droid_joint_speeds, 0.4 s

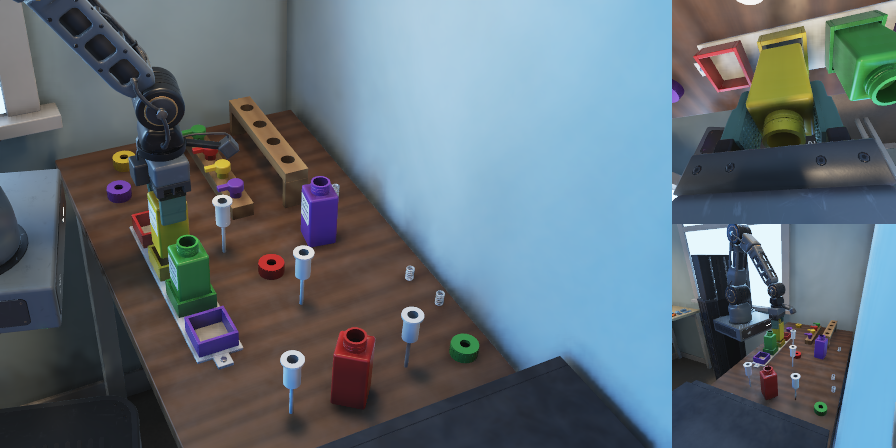R joints -6 6 140 0 34 -8, 348 30 889, 1 0 -100, 24 -97 0, 49. Torso joints 458. Base. Camera 338 -1093 1728, 19 76 -62, 98 -21 5

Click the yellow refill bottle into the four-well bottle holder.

[0.01, 0.05, 0.01, 0.00, -0.06, -0.03, 0.60, 0.000, 0.000, 0.000, 0.000]
